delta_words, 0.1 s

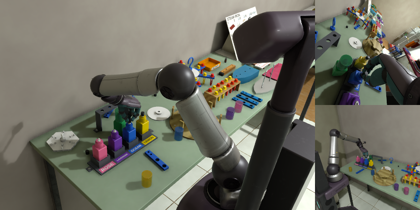R -76 739 986, 6 100 2, 78 -5 63, 4, tips 15 36 124, 25 53 125, 8 57 125, -10 43 56, -22 42 51. Base. Camera 880, 3 56 83, 100 -5 0

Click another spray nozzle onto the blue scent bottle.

R left 1 down 5 near 1 tipaway 0 close 4t502525490i496488495m498487493r500500499l500500500 B500500500
